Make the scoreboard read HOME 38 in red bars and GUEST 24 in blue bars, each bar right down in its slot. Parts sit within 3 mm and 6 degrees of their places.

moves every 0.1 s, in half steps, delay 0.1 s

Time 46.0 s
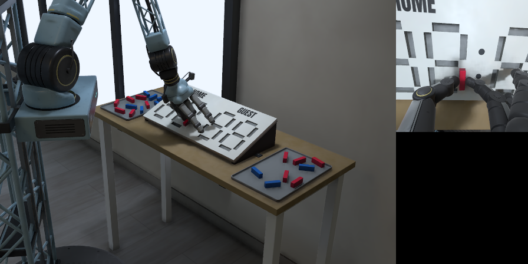C525 R487689685530592524567497426012t500482676i530611667m500517679r470611667e426516670

Rt500498500m500501499
Rt500496500m500503500
R499498499t500491500i500505497m500507500r500504497
R499494499t500486500i500509494m500509500r500509494
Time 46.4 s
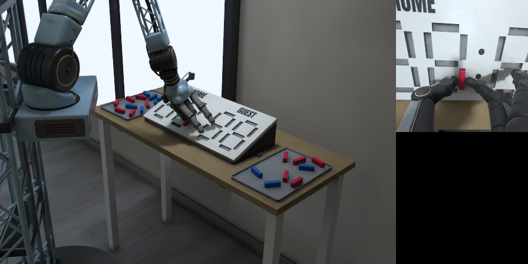C525 R487689685530592524567497426018t500479675i530611667m500520678r470611667e426516670

R496484496t500490500i500510493r500510493
R493474493t500495500i500508493m500504500r500509493
R484454490t500500501i500506495
R477440492499496499500t500501500r500504497
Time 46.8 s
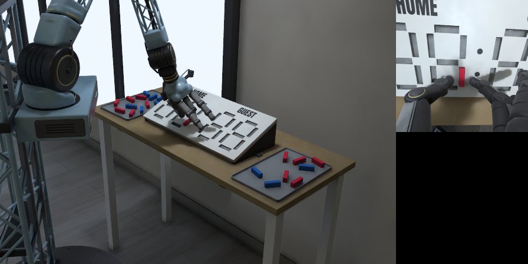C525 R485684684530592524567497426034t500470676i530622659m500527678r470622659e424511664

R472432500496492499500
R469432509493488501500
R469436514492486500500
R475446514492486500500
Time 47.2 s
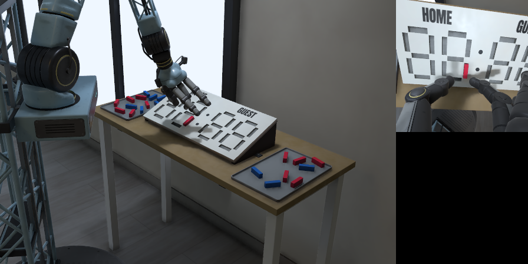C525 R480670685529593522572494431033t500471676i530624657m500527678r470625657e418500647

R476462519494486500500
R483470523494488500500
R482474521494488500500
R482474521494488500500
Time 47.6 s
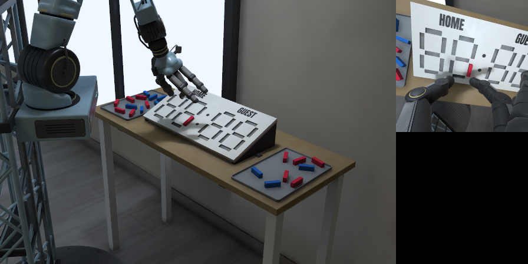C525 R476663689528594521577491437033t500471676i530624657m500527678r470625657e419496637

R480474523496488501500
R471466538493484501500e508492466
R458460557489476503500e505494474
R451458575486470503500
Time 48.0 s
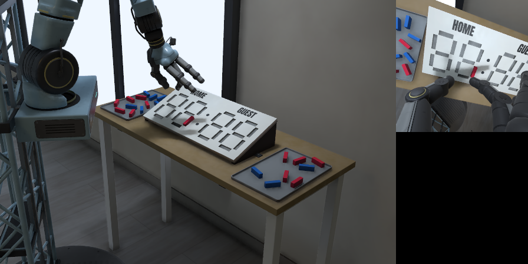C525 R469656697525595518585488449033t500471676i530624657m500527678r470625657e421494628

R449462587486468503500
R447472597487468502500
R446486604487466502500
R449500607486466503500
